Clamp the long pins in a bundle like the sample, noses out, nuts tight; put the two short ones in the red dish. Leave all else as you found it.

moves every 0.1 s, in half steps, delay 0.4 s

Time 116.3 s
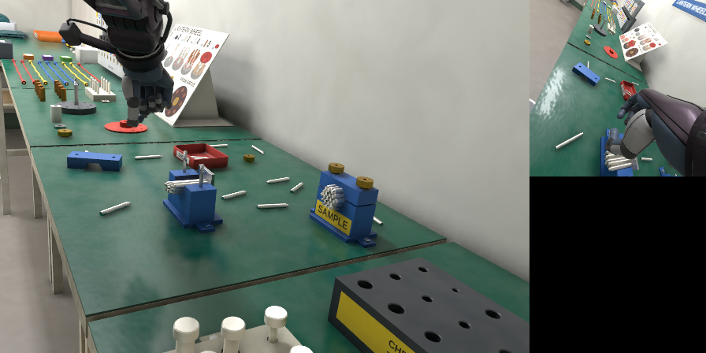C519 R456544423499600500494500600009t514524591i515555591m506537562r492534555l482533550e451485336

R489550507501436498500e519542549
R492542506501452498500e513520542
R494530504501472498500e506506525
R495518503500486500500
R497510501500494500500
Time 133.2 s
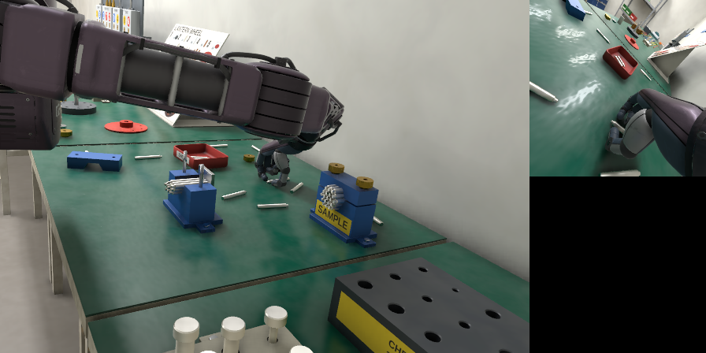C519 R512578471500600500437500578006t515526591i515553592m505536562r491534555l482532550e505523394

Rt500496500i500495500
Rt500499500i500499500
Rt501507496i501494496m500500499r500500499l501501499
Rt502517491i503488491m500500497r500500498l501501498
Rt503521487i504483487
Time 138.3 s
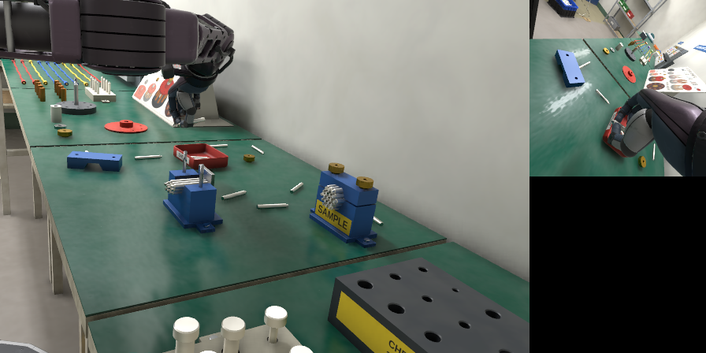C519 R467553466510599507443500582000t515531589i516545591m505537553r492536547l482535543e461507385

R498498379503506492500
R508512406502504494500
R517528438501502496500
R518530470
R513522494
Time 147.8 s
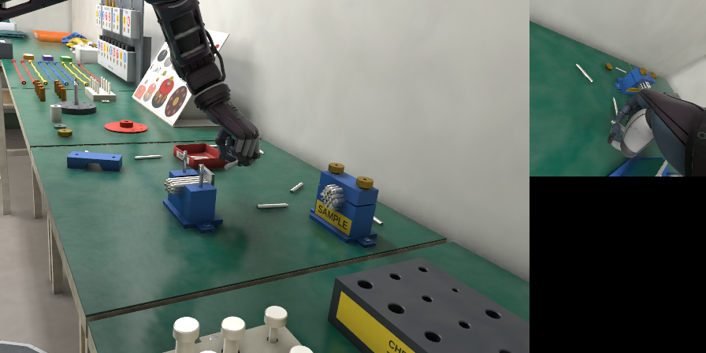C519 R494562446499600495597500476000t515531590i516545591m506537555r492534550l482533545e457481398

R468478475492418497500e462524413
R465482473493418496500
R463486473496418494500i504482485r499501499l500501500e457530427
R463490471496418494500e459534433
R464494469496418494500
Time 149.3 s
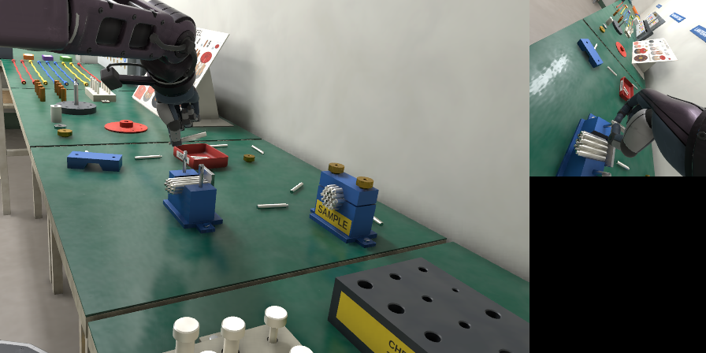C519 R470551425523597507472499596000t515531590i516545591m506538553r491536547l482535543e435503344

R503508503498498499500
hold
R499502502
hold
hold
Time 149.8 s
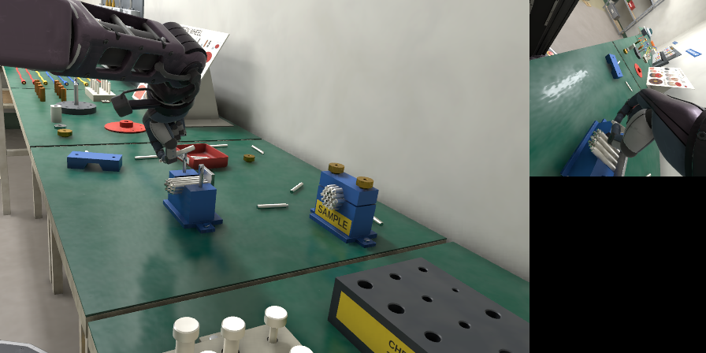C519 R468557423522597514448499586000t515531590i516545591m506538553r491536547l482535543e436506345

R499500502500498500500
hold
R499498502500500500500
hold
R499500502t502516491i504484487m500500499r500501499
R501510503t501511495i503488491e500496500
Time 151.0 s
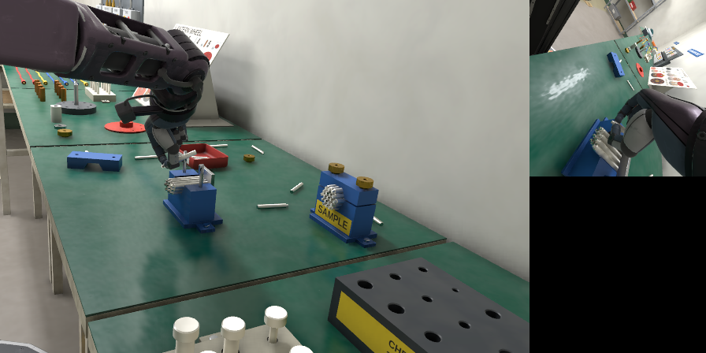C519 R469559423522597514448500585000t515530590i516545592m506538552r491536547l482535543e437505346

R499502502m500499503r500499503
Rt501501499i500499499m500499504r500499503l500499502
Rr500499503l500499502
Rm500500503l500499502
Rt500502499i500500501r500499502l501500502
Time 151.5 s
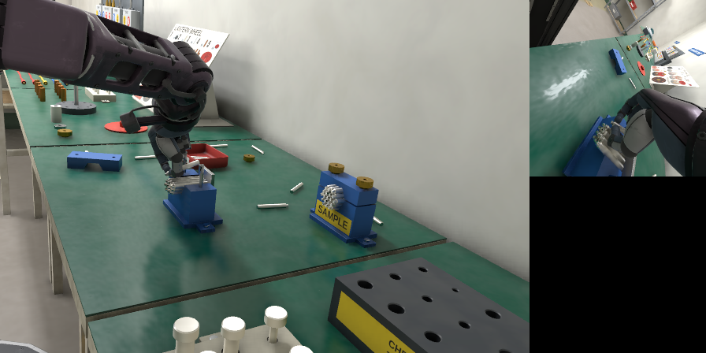C519 R470562424522597514448500585000t514529591i516545591m506538553r491536548l482535543e438506347

Rt500501500m500500502
Rt500494501i499511501m500500502r500500502l500500501
R499500502t500494501m500500504r500500502l500500501
R499502502i499508500l500500501
Rr500500502l500500501
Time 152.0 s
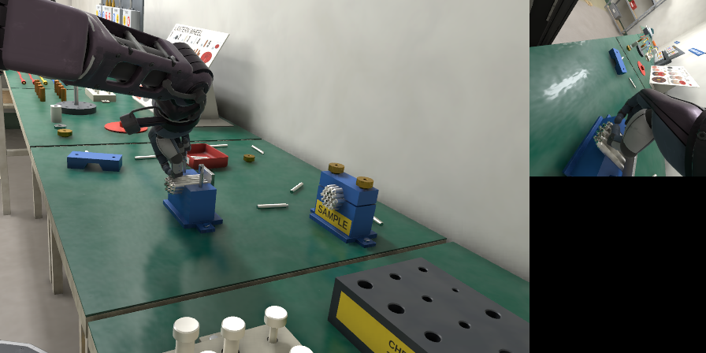C519 R470562424522597514448500585000t515530590i516544591m506537559r491534552l482533547e438506347

R496492499l500500501
R492478497l500500501
R494458498500508500500
R502440501499524502500
R513428504498544506500
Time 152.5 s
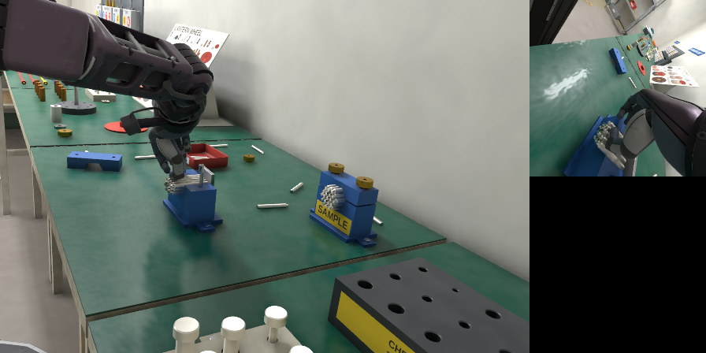C519 R470562424522597514448500585008t515525591i515555592m506537563r492534555l482533548e438506347

R525426508497564508500e492472499
R534432511497574509500
R542442514499580510500
R547454516501582511500
R551464517503582509500
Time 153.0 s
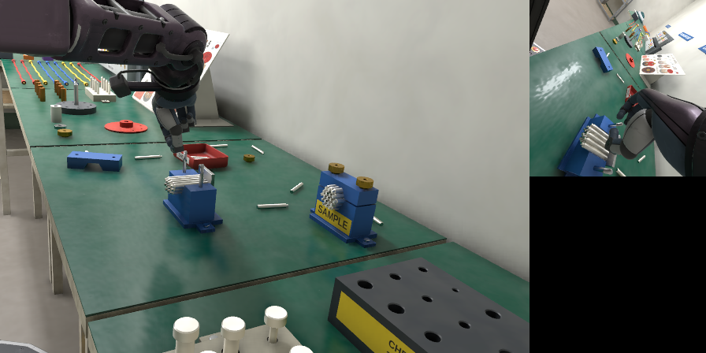C519 R472549423522597508467500594009t515524591i515555592m506537563r492534555l482533549e435504345

R553474518503582509500e520460530
R555484518506582508500e523458537
R555494518506582506500
R556504517506582506500
R552516515508582507500
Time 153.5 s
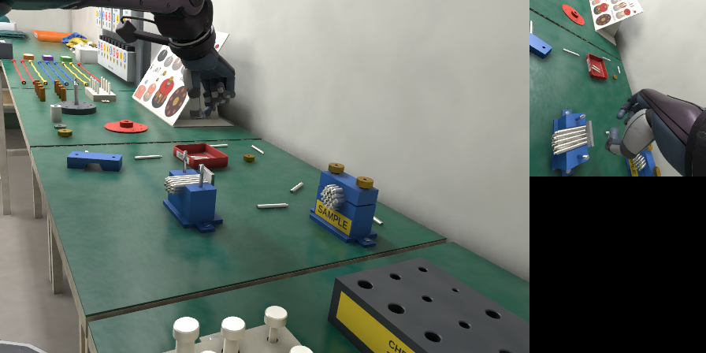C519 R483537426514599495534500594009t515524591i515555592m506537563r492534555l482533549e437496348

R550524515509582505500
R546534513509582503500e535486558
R540540511510582501500e536492563
R537546510511582499500e537500565
R533554509511582499500e538512568
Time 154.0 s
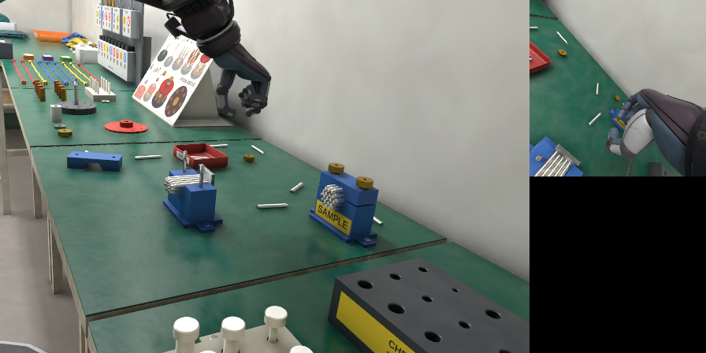C519 R497538430503600495587500549009t515524591i515555592m506537563r492534555l482533549e444487359

R530558510509580499500e537520572
R528562510508576496500e537530573
R527560509508568496500e530530567
R525554508506556496500e524528561
R518544508504540495500e516518552
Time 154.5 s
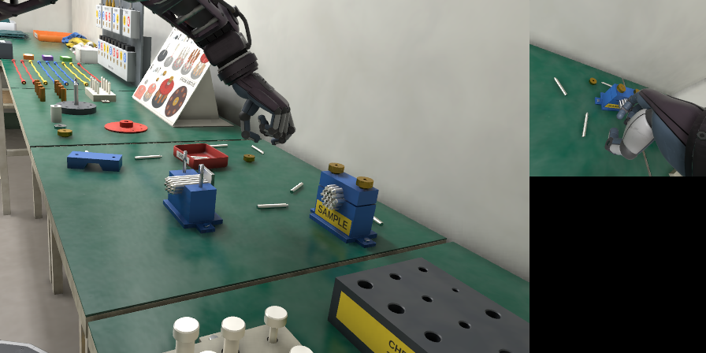C519 R507549433500600502598500481009t515524591i515555592m506537563r492534555l482533549e453486375

R510530508501522496500e509508537
R504516506503510499500e504502520
R501510503
R500504500500502500500
R499502502
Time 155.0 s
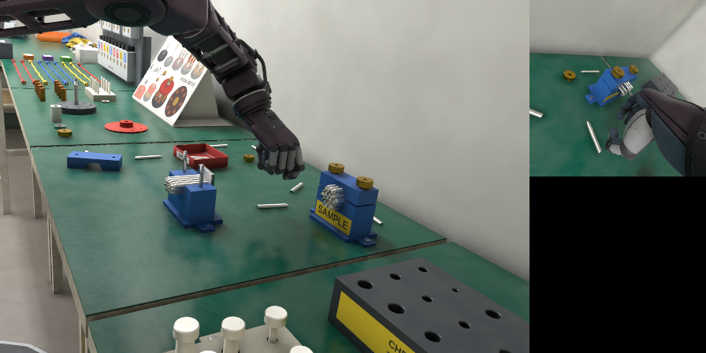C519 R513563435505600506578500437009t515524591i515555592m506537563r492534555l482533549e460493392

hold
hold
hold
R502516507
R508536513
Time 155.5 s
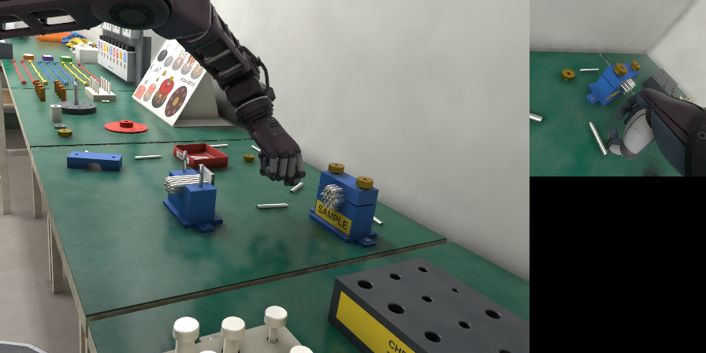C519 R514565435505600507576500435009t515524591i515555592m506537563r492534555l482533549e461493395

R513550519
R514552520
R509544516
R503532509
R499516504
hold
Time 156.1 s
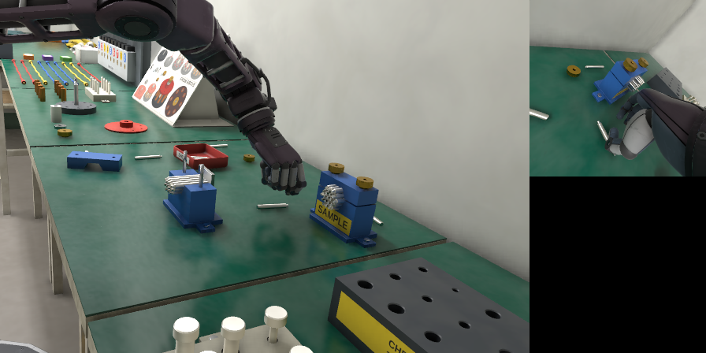C519 R516571437505600507576500435009t515524591i515555592m506537563r492534555l482533549e462498398

hold
Rt500505500i500495500l501499501
hold
Ri501495500
Ri501495500
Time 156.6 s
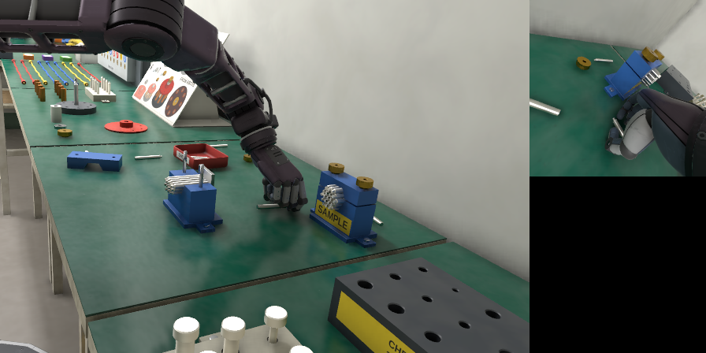C519 R517578440505600507576500435009t515524591i515555592m506537563r492534555l482533549e463503402

Ri501495500
Rt500500498i500497498
Rt501508494i502491493m500500498r500500498l500500498
Rt502516490i503485489m500500497
R499496502t502517490i503486490r500500497l501500498
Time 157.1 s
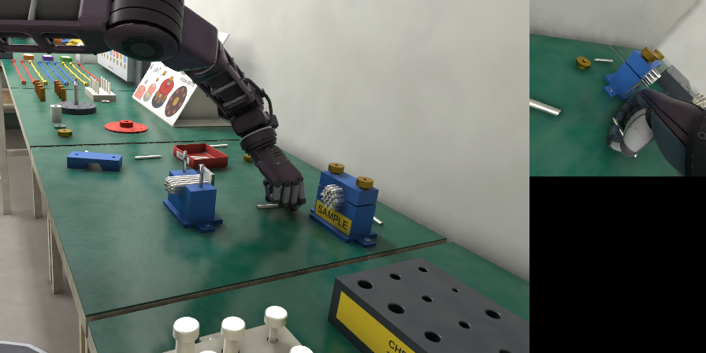C519 R517578439505600507576500435001t515529591i516549592m506537563r492534555l482532550e463503402

R497484501t502518490i502484490m500500497l501500498
R496468501500498500500t503518490m500500497r500500498e494472492
R489448496498482499500r500500498l500500498
R482434492496464501500i504483487m500500497r500500498l500500498
R474430489494442504500
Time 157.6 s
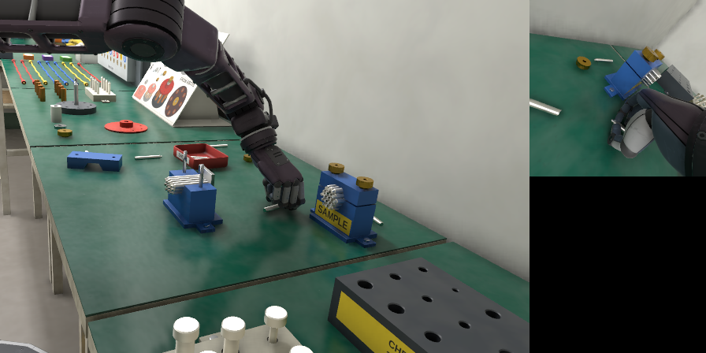C519 R517578440505600507576500435000t515531589i516546590m506537560r492534553l483533548e463503402

R470432488492428506500m500500497r500500498l500501498e477470412
R466440489491420503500e473486404
R464446488491418501500e469500403
R461454485489418501500m500501498r500501498l500501499e466500413
R457462483490418499500e463496422
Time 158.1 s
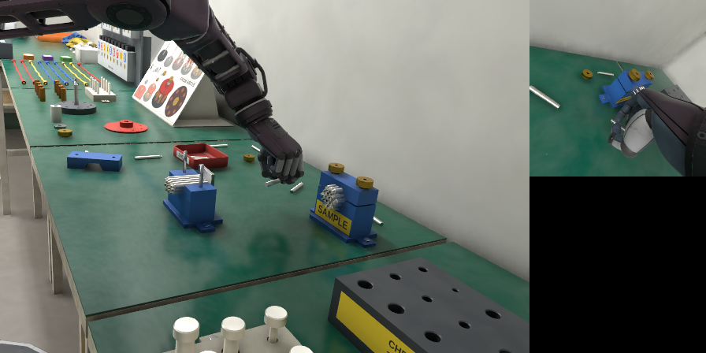C519 R514564438502600505591500460000t514531589i516546591m506537556r492534550l482533545e461494393

R453470482490418499500
R451478482491416497500
R450484479491416495500e462524432
R450490479491418495500e463528439
R448494478492418493500
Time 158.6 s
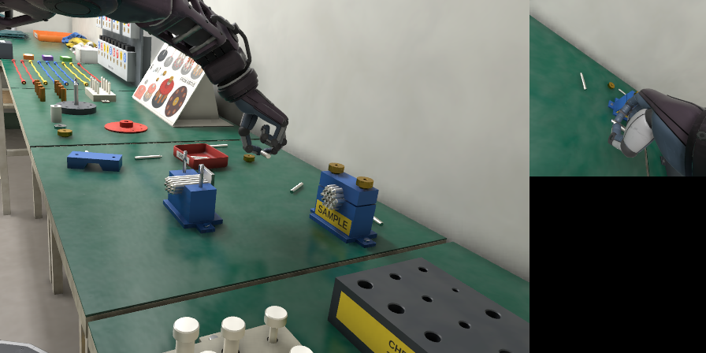C519 R504553434501600497596500529000t514531589i516546591m506538553r492535548l482534543e453492371

R448498480494416492500
R446498478496416492500
R444500477496416492500
R443502475497416491500
R441504474499416491500
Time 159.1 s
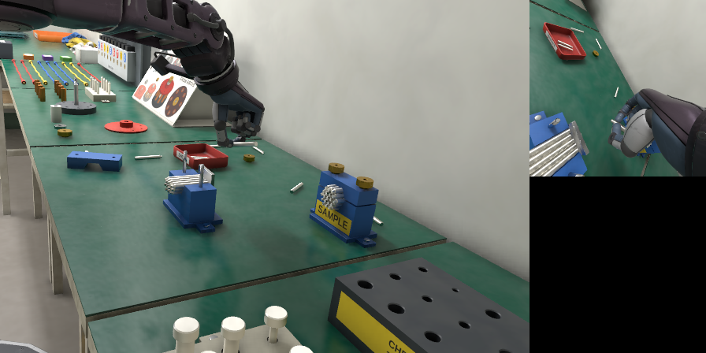C519 R492550428511599494553500585000t514531589i516546591m506538552r492535548l482534543e444496355

R439504473501420492500
R439508473501424492500
R449520476502436494500
R463532483501448496500e495504496
R483532494501468498500e505500504
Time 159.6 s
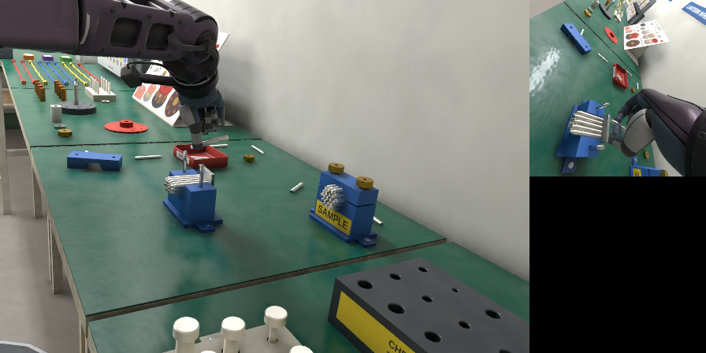C519 R479550422521598504485500599000t514531589i516546591m506538552r492535548l482534543e437503346

R497524501498484499500
R503514503
R503508503
R501504503500498500500
hold
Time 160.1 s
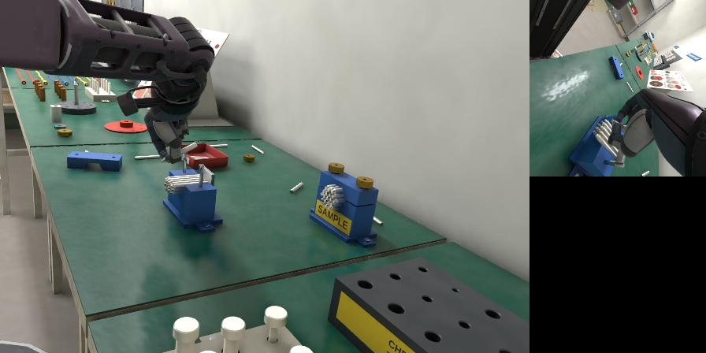C519 R470555418522596515444500583000t514531589i516546591m506538552r492535548l482534543e434506344

hold
hold
R503510505t503512493i503486490r500501499l500501499
R506520506t503507496i502490493
R508524507t503504498i502493495
R509520505500502500500t502502499i501495496r499501500
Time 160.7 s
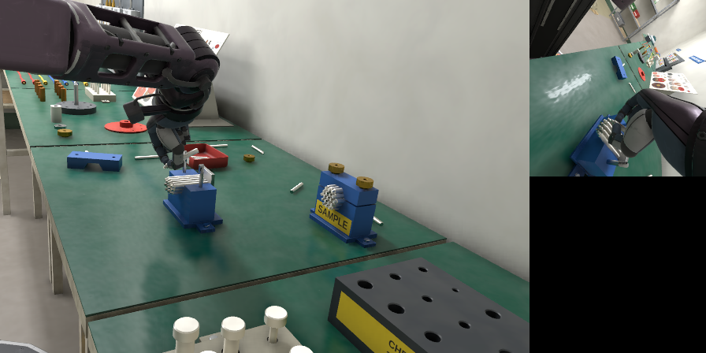C519 R471557418521597515442500582000t514531589i516546591m506538552r492535548l482534543e435506345

R505512504t501501500i500496498
R501506503t500501500i498498499m500500501l500500501
Rt500501500m500500502r500500501l500499502
R499500502i499499500m500499503r500499502l501499502
Rt499501499i499500500m500499503r500499503l501499502
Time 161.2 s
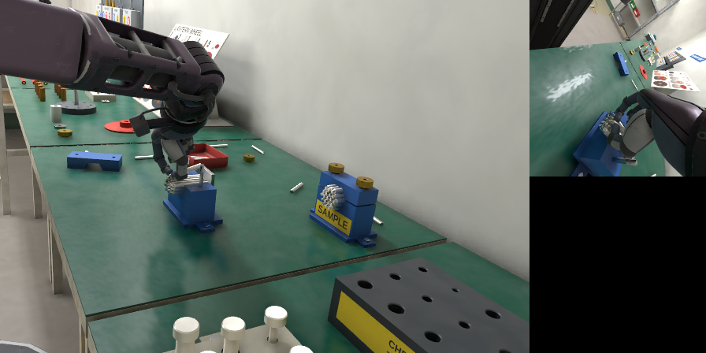C519 R473562419521597515443500582000t516530590i517545591m506538552r491536547l482535542e437507346

R499500502t499500499m500499503r500499503l501499502
Rm500500503l500499502
Rt500502500i500498500r500499502l500499502
Rt499502500m500500502
Rr500500502l501500502
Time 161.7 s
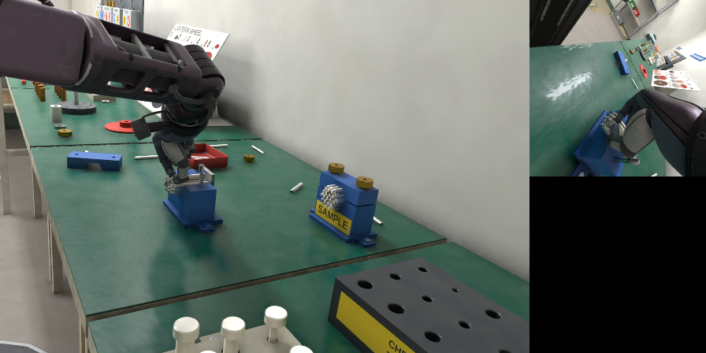C519 R473562419521597515443500582000t516529590i516546591m506537556r491535550l482534545e437507346

Rm499500502
hold
Ri500499499
Rm500500501
hold
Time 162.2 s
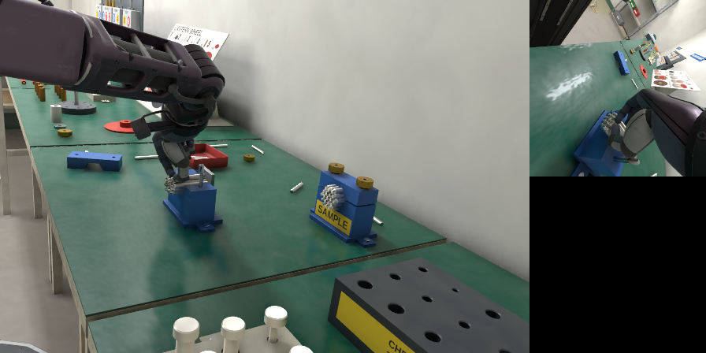C519 R473562419521597515443500582000t515529591i516545592m506536559r491534553l482533548e437507346

Rt500501500i500499500
R499502502t500499500i500500501m500500499
Rt500498500i500502500
Rt500495500i499504500
R496494501t500493501i499510500m500500501r500500501
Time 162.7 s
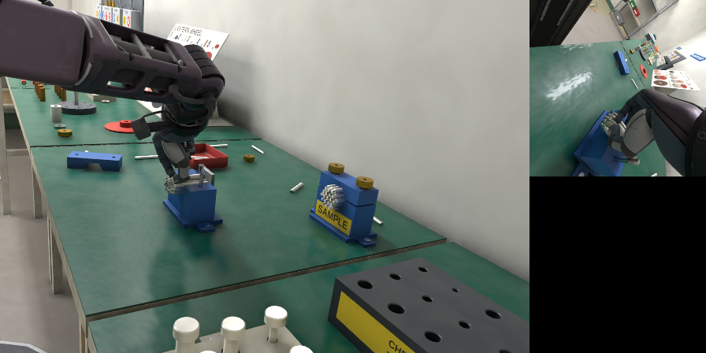C519 R473562419521597515443500582000t514529591i516546592m505536560r491535553l482533548e437507346

R491478497t500497500i498511500m500500502l500500501
R493456502500510500500i499507500r500500501
R503438511497526501500i500501500m500500502r500500501l500500501
R525440527496546505500
R550460546497564509500e523468525
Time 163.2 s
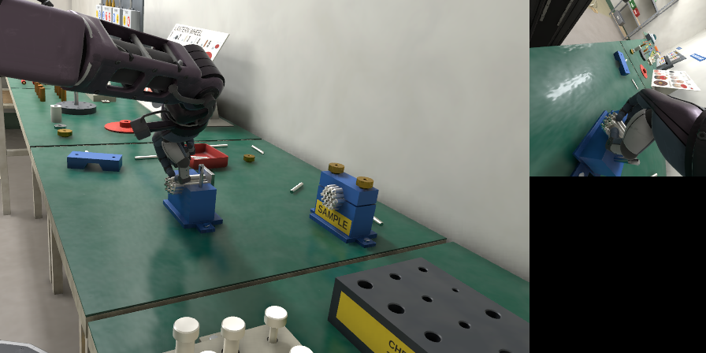C519 R473562419521597515443500582008t514524591i515552592m505536560r491535554l482533548e437507346

R566482560499576510500r500499501l500500501
R568494561499582510500
R565498558501582511500
R562498555503584509500
R560498554503584509500e536456563
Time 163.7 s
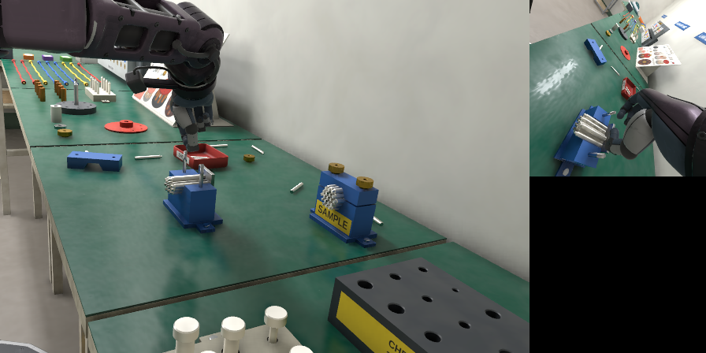C519 R479550425520598505475500597009t514524591i515555592m505536562r491535555l482533550e438503347

R557500551504586508500e537470565
R557500549506584508500
R557500549508586507500
R557500549509586505500
R557500549509584503500
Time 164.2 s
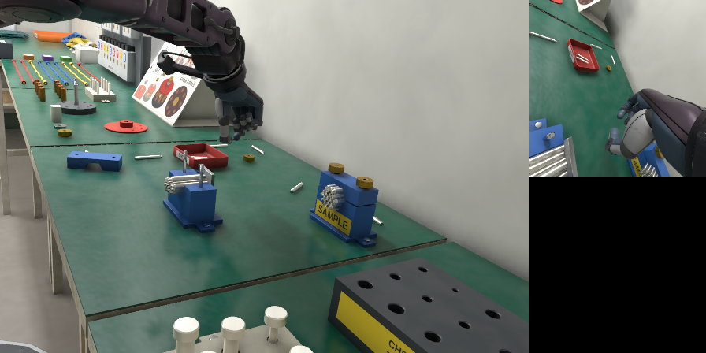C519 R495550438510599494545501590009t514524591i515555592m505536562r491534556l482533550e448494361

R557504549509584503500
R559510549510584501500e527502608
R559520551511582499500e522512615
R557536549509580497500e519530620
R547548541508570496500
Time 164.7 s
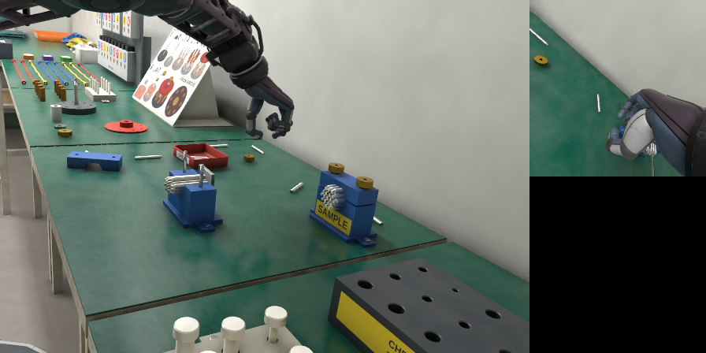C519 R509550450500600498593500537009t514524591i515555592m505536562r491534556l482533550e457490381

R535558533505558497500
R522552522505542497500
R512538515503524499500
R504522508501512498500
R501512504
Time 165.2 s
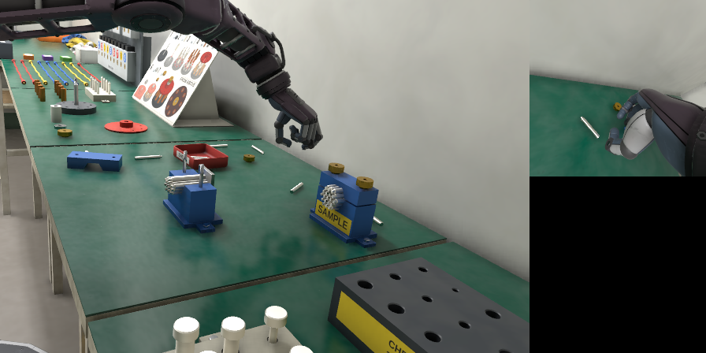C519 R523557462502600506596500473009t514524591i515555592m505536562r491534556l482533550e462495408

R499506504
R499504502
hold
hold
R497498501
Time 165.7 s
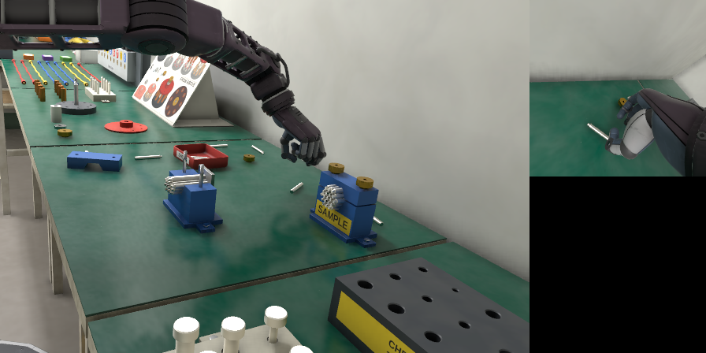C519 R526565465504600508590500457009t514524591i515555592m505536562r491534556l482533550e462503419

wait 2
R501516509
R505536516500502500500
R508550522
R507552523
R505544516
R501532509
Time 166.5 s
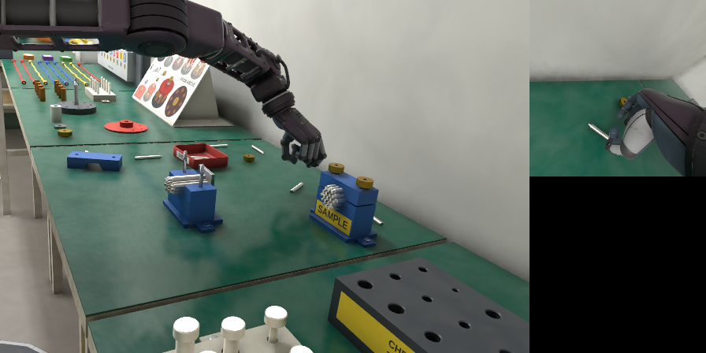C519 R526566465504600508590500457009t514524591i515555592m505536562r491534556l482533550e462504420

R499516504
hold
R497500501
hold
hold
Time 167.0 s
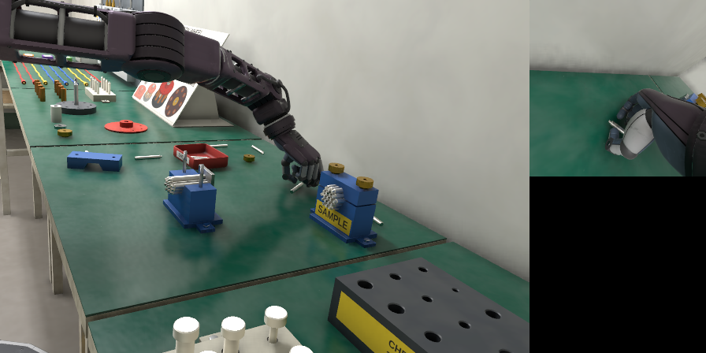C519 R528578470503600508590500457009t514524591i515555592m505536562r491534556l482533550e460514428

Rt500504500i500495500
hold
Ri500495500
Rt500502500i500495500
Ri500495500
Rt500497500i501495500
Ri501495500
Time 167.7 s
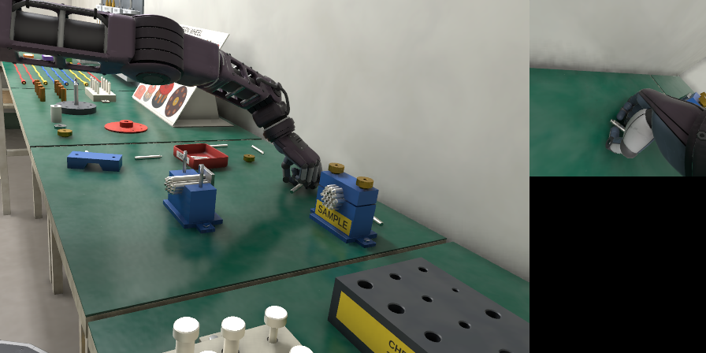C519 R528578470504600508590500457005t514527591i515552592m505536562r491534556l482533550e460515428

Ri501495500
Rt501508497i501494496m500500499r500500499l501500499
Rt502517492i502488491m500500498r500500497l501500498
Rt503522487i504485486m500500497
Rt503519489i504484487m500500497l500500498
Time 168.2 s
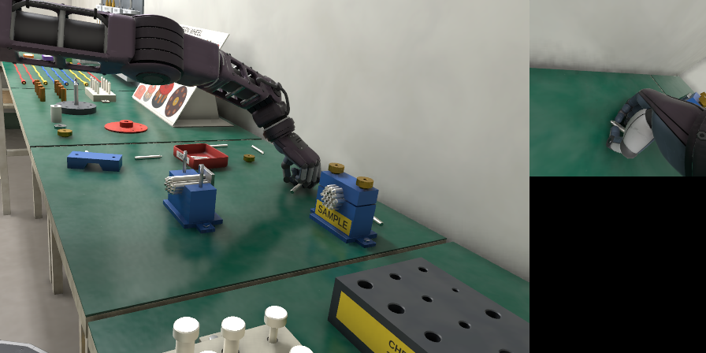C519 R528578470504600508590500457002t514526591i516546592m505536562r491534556l482533550e460515428

R498490499t503519489i504483486m500500497r500500498l500500498
R498474499m500500497r500500498
R494456487500490500500r500500498l501500498
R486440468497474501500m500500497r500500498e515432429
R474434447493454502500
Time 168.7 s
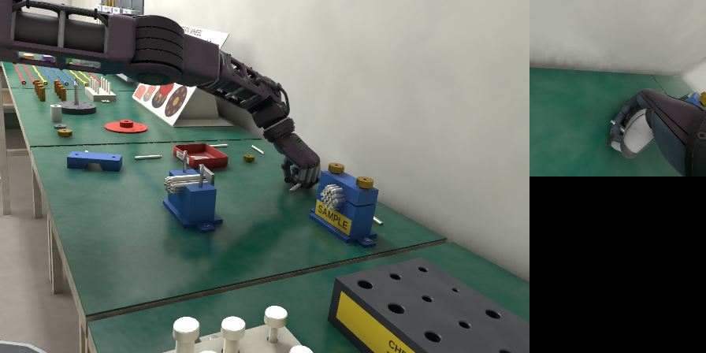C519 R528578470504600508590500457000t515530589i516544591m505536559r492534553l482533548e460515428

R463438433491436503500m500500498r500500498l500500498
R454448430491424503500
R448458434489418501500t502518489i504482485m500501498r500501498e482456365
R441468442488416498500
R436474451489414496500
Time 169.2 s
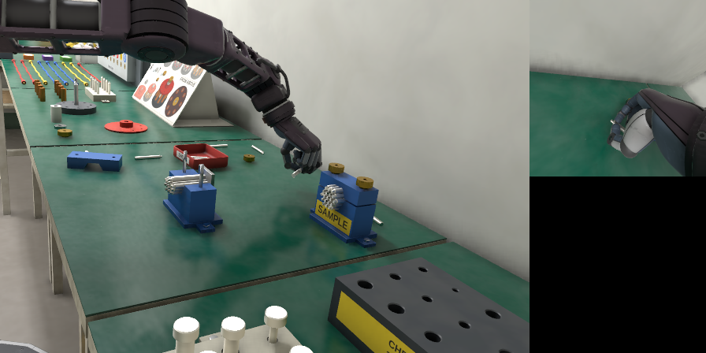C519 R526568464502600506596499472000t515530590i516544591m505536555r492533550l483533546e463503415

R432480456489414496500
R432482458489414494500
R431484460492414493500e462500418
R431484460492414493500
R431486460494416492500
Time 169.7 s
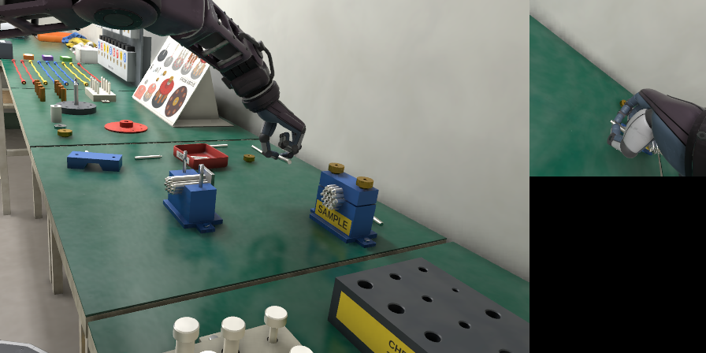C519 R513558448502600497592499539000t515530590i516544592m505537553r492534548l482533544e459494383

R429486459495414490500
R428486457497416489500
R425484454499416489500
R421484452499418489500
R418484449501420492500
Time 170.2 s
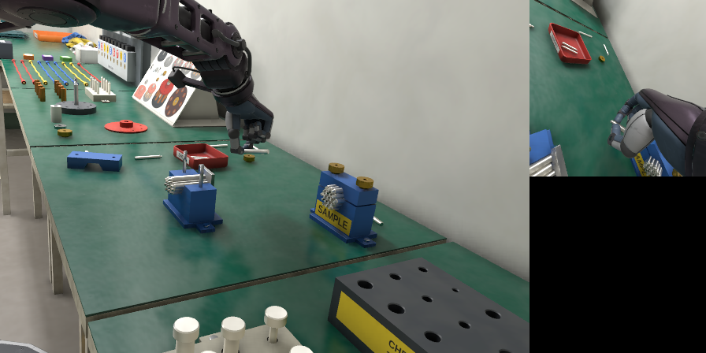C519 R496554437512599494542500591000t515530590i516544592m505537553r492534548l482533544e449495363

R423494453503430492500
R436510459502446494500
R456520473501466498500
R482524490500484500500
R501520503
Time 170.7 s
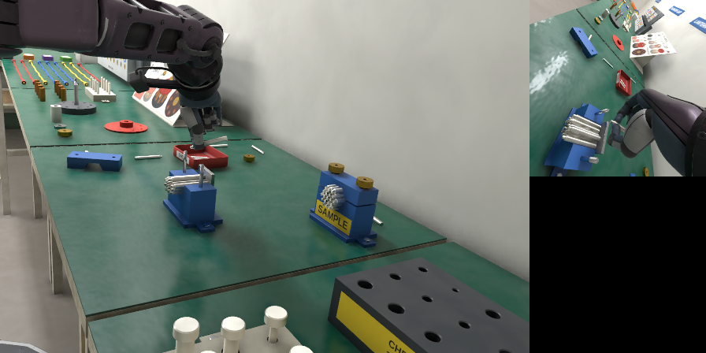C519 R478551426522597506473500596000t515530590i516544592m505537553r492534548l482533544e439503348

R506514506
R505506504e503494503
hold
hold
hold
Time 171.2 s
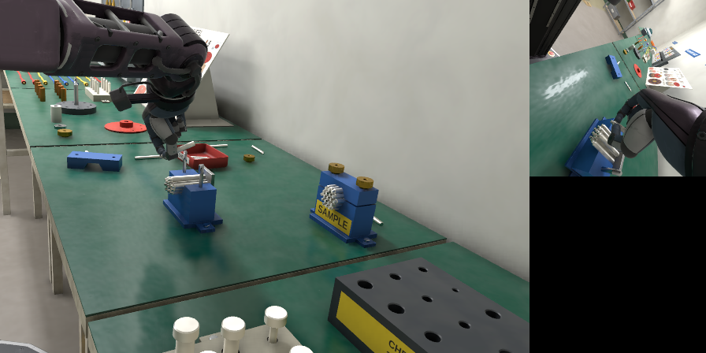C519 R469554420522596514449500586000t514530590i516544592m505537553r492534548l482533544e434507344

R503510503t502516491i504484486m500501500r500501499l500501499
R506520506t501512494i503487490
R508524507t501508497i502491493
R508520507t500505498i501493495r499501499l500501499
R505514504500502500500t500503499i501495496
